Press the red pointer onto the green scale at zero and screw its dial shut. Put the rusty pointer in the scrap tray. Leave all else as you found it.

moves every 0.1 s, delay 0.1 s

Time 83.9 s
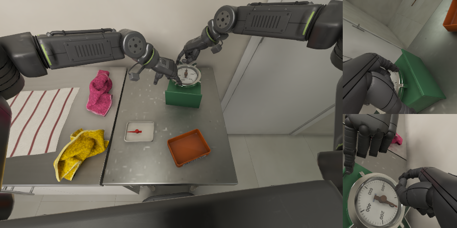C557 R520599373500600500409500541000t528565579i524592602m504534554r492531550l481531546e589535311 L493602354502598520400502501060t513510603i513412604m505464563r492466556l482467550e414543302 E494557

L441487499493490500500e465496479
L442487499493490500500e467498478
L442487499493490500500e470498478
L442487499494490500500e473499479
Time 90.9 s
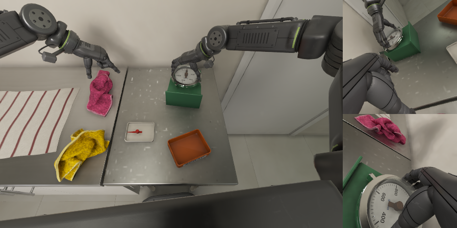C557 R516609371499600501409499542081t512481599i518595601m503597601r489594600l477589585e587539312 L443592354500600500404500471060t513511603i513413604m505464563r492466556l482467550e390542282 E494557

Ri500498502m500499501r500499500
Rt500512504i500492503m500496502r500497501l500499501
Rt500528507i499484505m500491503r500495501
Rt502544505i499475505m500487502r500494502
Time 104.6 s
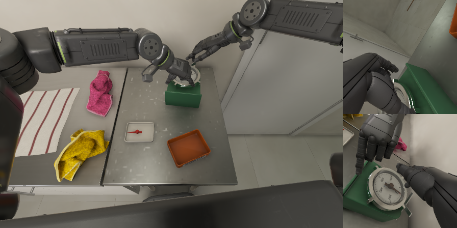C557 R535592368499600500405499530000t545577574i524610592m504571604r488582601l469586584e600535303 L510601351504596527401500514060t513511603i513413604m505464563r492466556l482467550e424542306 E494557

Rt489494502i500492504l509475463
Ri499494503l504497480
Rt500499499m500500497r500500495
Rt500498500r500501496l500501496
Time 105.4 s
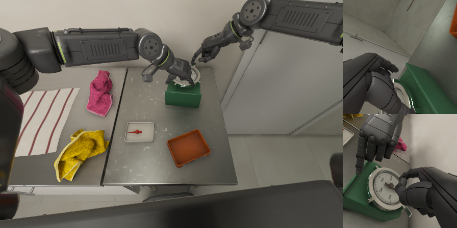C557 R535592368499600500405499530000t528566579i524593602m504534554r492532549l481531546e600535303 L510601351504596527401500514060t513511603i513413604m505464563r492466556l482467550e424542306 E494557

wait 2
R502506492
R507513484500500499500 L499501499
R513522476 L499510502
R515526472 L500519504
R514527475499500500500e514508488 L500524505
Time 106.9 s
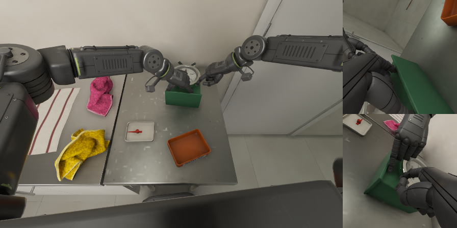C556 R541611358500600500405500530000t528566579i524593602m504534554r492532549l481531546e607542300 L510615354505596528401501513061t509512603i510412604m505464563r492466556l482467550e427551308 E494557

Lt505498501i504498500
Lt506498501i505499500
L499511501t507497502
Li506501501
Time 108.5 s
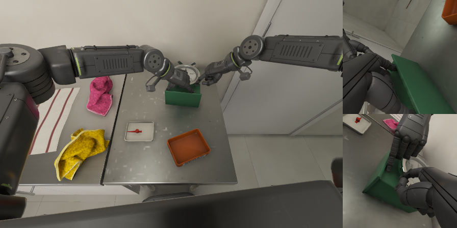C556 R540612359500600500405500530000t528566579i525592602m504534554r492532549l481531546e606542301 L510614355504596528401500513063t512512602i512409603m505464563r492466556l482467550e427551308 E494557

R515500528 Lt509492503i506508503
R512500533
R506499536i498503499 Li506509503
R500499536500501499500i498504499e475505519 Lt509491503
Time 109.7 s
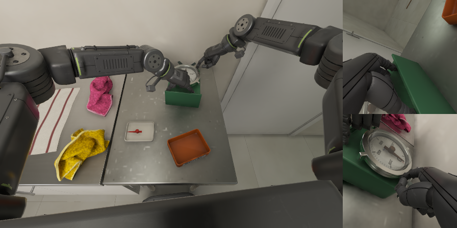C557 R543611383504600499405504530000t528566579i523593602m504534554r492532549l481531546e589547313 L510614355504596528401501513063t513512603i513409603m505464563r492466556l482467550e427551308 E494557

Li505512504
R494499504500500499500i501503499 Li505513504
R486497511499500496500 Lt509488503
R477496516498500494500i502503499
R469495517497500492500
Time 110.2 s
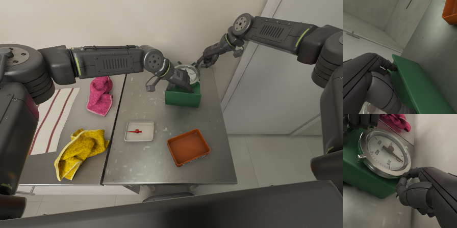C557 R541611385506600498405506530000t528566579i523592602m504534554r492532549l481531546e586547314 L510614355504596528401501513063t513512603i513410603m505464563r492466556l482467550e427551308 E494557

R464495514497500491500 Li504514504
R461495509497500490500 Lt509487504
R460495502498500491500 Li504515505
R462496495499500493500e471492505
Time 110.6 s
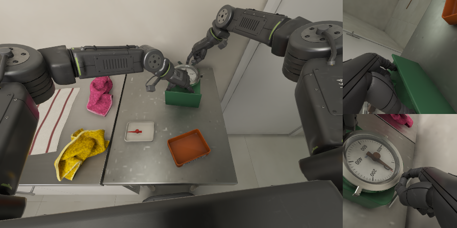C557 R531609389515599494406516530000t528566579i524593602m504534554r492532549l481531546e571547319 L510614355504596528401501513063t513512603i513409603m505464563r492466556l482467550e427551308 E494557

R467498491499500496500e481491502 Li505516505
R475499489i501503499 Lt510487504
R484500491
R492501494i500499500 Lt510486504
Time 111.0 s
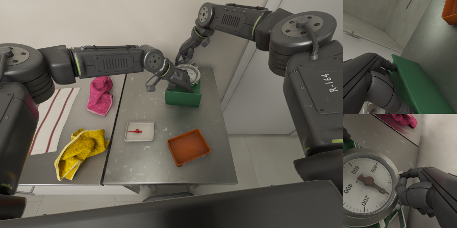C557 R519608387522597493407523530000t528566579i525594601m504534554r492532549l481531546e564544321 L511614355504596528401501513062t512511603i513410604m505464563r492466556l482467550e427551308 E494557

Ri499497501
R499500500
Li504516505
hold
R501494502 L498507499
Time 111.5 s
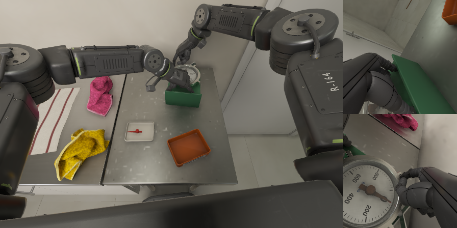C557 R517608386522597493407523530000t528566579i524593602m504534554r492532549l481531546e564543321 L511614355504596528401501513062t513511603i513411604m505464563r492466556l482467550e427551308 E494557

R503485507 L498498499t510486504
R503476503501501502500 L497488499t510486503
R501472490502503505500 L496478498
R499476475504505510500 L489473497499498500500t505494500i502506501
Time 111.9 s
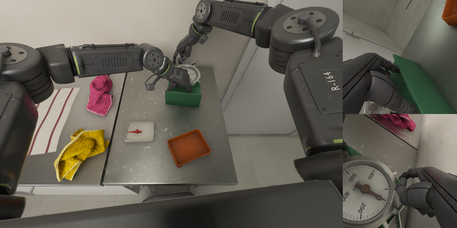C557 R518604387521597493407522530000t528566579i524592602m504534554r492532549l481531546e564542320 L510613354504596527401500514049t517503605i516420607m505464563r492466556l482467550e427550307 E494557

R496486463506507514500e550481484 L477473496498496500500t501501500i497491498e479484494
R494495461506507515500e545487483 L462479497496493500500t494509498i496486496e471487489
R493501467504506513500e533493486 L449484499494491500500t492512498e465491485
R494502478502504509500 L442487500493490499500t493510498i498494498e461494481
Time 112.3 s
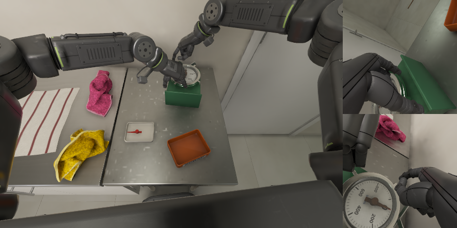C557 R516598376505600499408505538000t528566579i524592602m504534554r492532549l481531546e582533314 L501604354503597525400501508050t518502605i514416606m505464563r492466556l482467550e416544303 E494557

L439488501493490499500t496506498
L439489500493490499500
L440489498493490500500
L440488498493490500500e469499477
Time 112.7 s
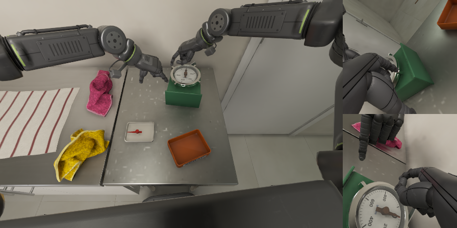C557 R515599372500600500409500541000t528566579i524592602m504534554r492532549l481531546e585533312 L483600354502598518400502497060t513510603i513412604m505464563r492466556l482467550e406543297 E494557

L440488499493490500500e472496476
L440488499493489500500e475496477
L440489499493489500500e478497478
L443488499493490500500
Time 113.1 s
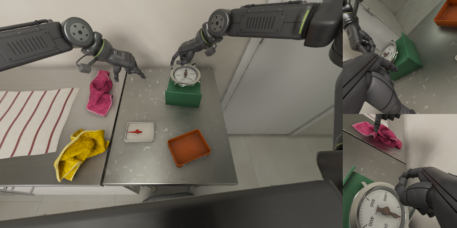C557 R515599372500600500409500541000t528566579i524592602m504534554r492532549l481531546e586533312 L462596353500600510401502485060t513510603i513411604m505464563r492466556l482467550e395542288 E494557

L447490499494491500500
L456491500495493500500
L468493499496494500500
L480496499
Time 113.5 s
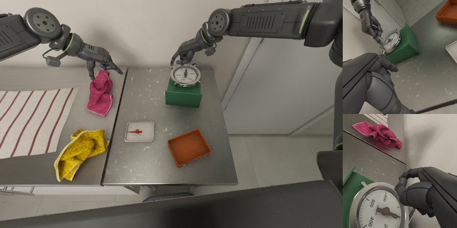C557 R515599372500600500409500541000t528566579i524592602m504534554r492532549l481531546e586533312 L443592353500600503404501474060t513510603i513411604m505464563r492466556l482467550e389542281 E494557

hold
L497499499
hold
hold
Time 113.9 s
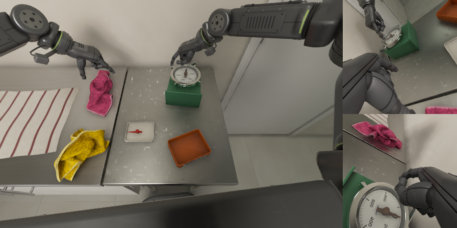C557 R515599372500600500409500541000t528566579i524592602m504534554r492532549l481531546e586533312 L438592353500600500404500471060t513510603i513411604m505464563r492466556l482467550e388542280 E494557

hold
hold
R501500498 L502499499
R501500497
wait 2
L501500498
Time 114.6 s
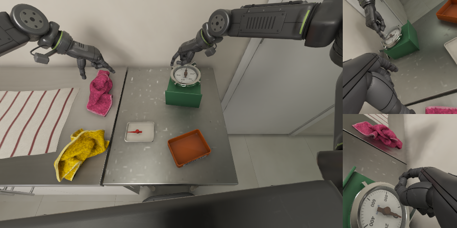C557 R515599372500600500409500541000t528566579i524592602m504534554r492532549l481531546e586533312 L438591353500600500404500471060t513510603i513411604m505464563r492466556l482467550e388542280 E494557

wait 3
L501499499
hold
Rt500499501
Rt500490511i499504498m500500506r500500502
Rt499462526i497510494m500510528r500501518l501497506
Rt491425521i495515490m499540542r498523543l499507531
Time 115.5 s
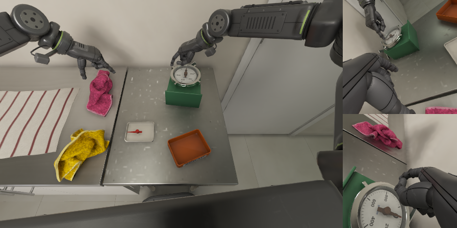C557 R515599372500600500409500541000t528564581i524593601m504534555r492532550l481531546e586533312 L438592353500600500404500471060t513510603i513411604m505464563r492466556l482467550e388542280 E494557

Rt486417501i495514490m500571531r497565541l495540542
Rt488438487m499568509r497578519l492573518
Rt494468485r500558496l493568494
Rt497488491i499501499l497538481
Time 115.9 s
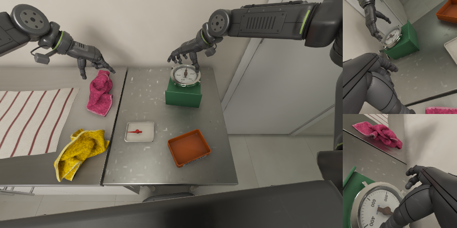C557 R515599372500600500409500541081t516480598i519609591m504595597r489586598l478566589e586533312 L438592353500600500404500471060t513510603i513411604m505464563r492466556l482467550e388542280 E494557

Rt501496496r501507495
Rl500504496
hold
Rt497500499
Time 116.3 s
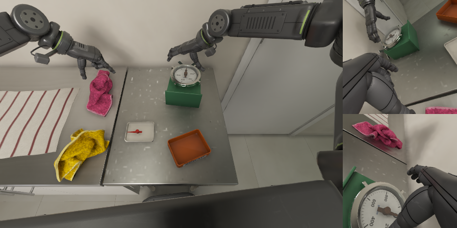C557 R515599372500600500409500541081t515468590i518610590m503610591r490610588l474605570e586533312 L438592353500600500404500471060t513510603i513411604m505464563r492466556l482467550e388542280 E494557

Rt497500499
hold
hold
hold
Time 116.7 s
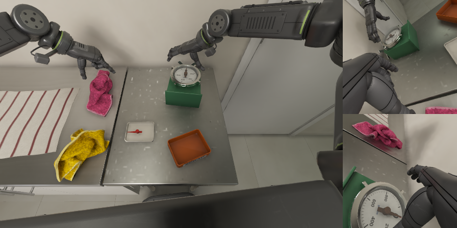C557 R515599372500600500409500541081t513469589i518610590m503610591r490611588l474605569e586533312 L438592353500600500404500471060t513510603i513411604m505464563r492466556l482467550e388542280 E494557

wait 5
R501507499t500505505i500494505m500495505r500495505l502496505
R502515499501499501500t500510509i500488509m500489509r500489509l502491510
R502519498t500511509m500489509r500489509l502491510
R501518498t500508506i500494504m500494504r500494504l501495505
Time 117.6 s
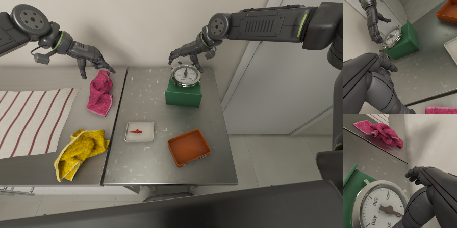C557 R516602372499600500408499540081t513475595i518602596m503604597r490604594l476600576e586534312 L438592353500600500404500471060t513510603i513411604m505464563r492466556l482467550e388542280 E494557

R501516498t500503502m500499500r500497502l501498502
R500513499t500508503i500492503m500495500
R500509499t500497497i500499501m500498501
Rt500502500i500498501r500496502l500497502
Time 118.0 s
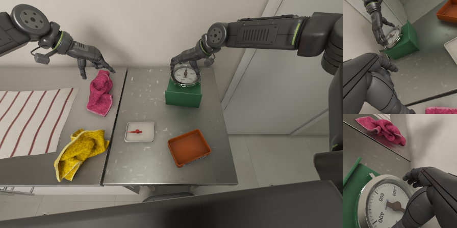C557 R516608372499600501408499540081t513481599i518595600m503598599r490599597l477596580e586538313 L438592353500600500404500471060t513510603i513411604m505464563r492466556l482467550e388542280 E494557

Rt500516505i500493502m500496501r500495503l500496503
Rt501526508i500486504m500493502
Rt501522506i500489503
R500500499t500520505i499489504m500493502r500497502l500497502
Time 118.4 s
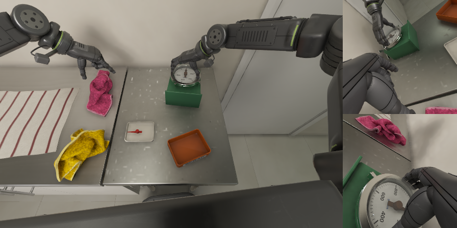C557 R516608372499600501408499540081t513484600i518594600m503596601r490594600l477592582e586539313 L438591353500600500404500471060t513510603i513411604m505464563r492466556l482467550e388542280 E494557

Rt500515504i499491504m500494502l500497502
Rt499510503i499493503m500496502
Rt499505501i500496502m500498501r500497501
Rt499502500i500497501m500499500r500498500
Rt499499499i500498501
Rt498498499i500498501m500500501r500499500
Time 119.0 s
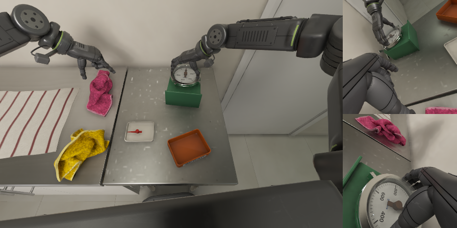C557 R516608372498600501408498540081t513483599i518595600m503595601r490593601l477589584e586539313 L438592353500600500404500471060t513510603i513411604m505464563r492466556l482467550e388542280 E494557

Rt498498499i500499501m500500501
Rt499498499i500499500m500501500r500501500
Rt500498499
Ri499500500m500502500r500499500
Rt501501501i499499501m500500501l500499501
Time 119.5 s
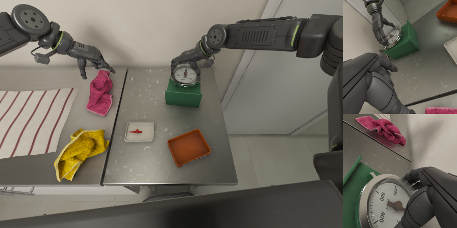C557 R516608372498600501408498540081t512480598i518595600m503595601r489593601l477589584e586539313 L438592353500600500404500471060t513510603i513411604m505464563r492466556l482467550e388542280 E494557

Rt500508503i500495502m500497501r500498501
Rt501523507i500487504m500493502r500497501
Rt501538506i500479505m500488502r500494502l500499501
Rt501543504i499475505m500485503r501491502
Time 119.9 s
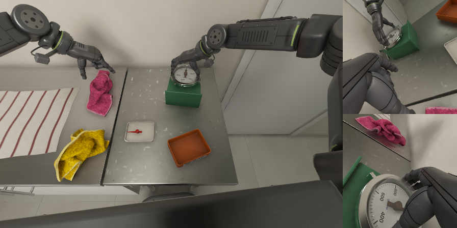C557 R516608372498600501408498540081t513483600i518594601m503595602r489592601l477589585e586539313 L438592353500600500404500471060t513510603i513411604m505464563r492466556l482467550e388542280 E494557

Ri499474505m500484503
R500499499t500540503i499475505l500499501
R500498499t499537503i499477505m501486502r501493502
R500497499t498533504i499480505m501487502
R500495499t498528504i499482505m501488502r501494502
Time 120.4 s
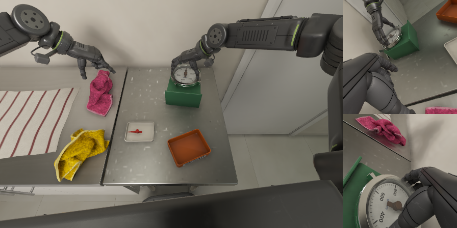C557 R516608372499600501408499540081t514485601i518594601m503594602r489591601l476587586e586539313 L438592353500600500404500471060t513510603i513411604m505464563r492466556l482467550e388542280 E494557

R500493499t497523504i499484505m501489503
R500491499t496518503i499486504m501492502r501496501
R499489499t495511502i499489504m501493502
R499489499t495506501i499491503m501495501e498494500
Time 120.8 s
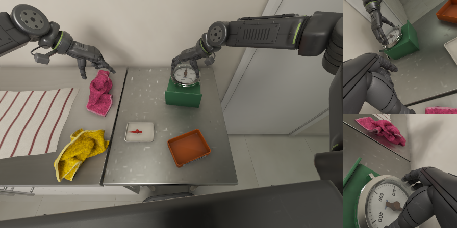C557 R516606372499600501408499540081t514485601i518595601m503595603r489592601l476587586e586537312 L438592353500600500404500471060t513510603i513411604m505464563r492466556l482467550e388542280 E494557

R500492499t496503500i499493503m501496501r502496501
Rt498501499i499493502r502497501
R501497499t499501500i499495502m500497501r501497501
Ri499495502m500497501r500496501
